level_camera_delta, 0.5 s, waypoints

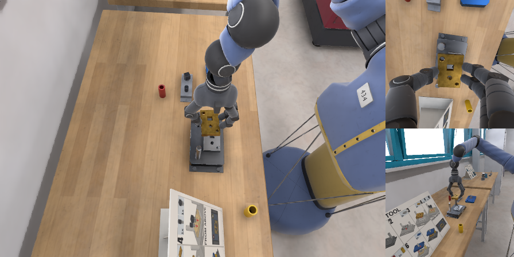R 79 648 361, 0 100 -1, 100 0 5, 50, tips 0 -36 176, 15 36 178, -15 36 178. Base. Camera 801, 4 89 46, 100 -4 0

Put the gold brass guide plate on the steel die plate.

R517555489499508498485t500528491i500477494m500477494 B500500500
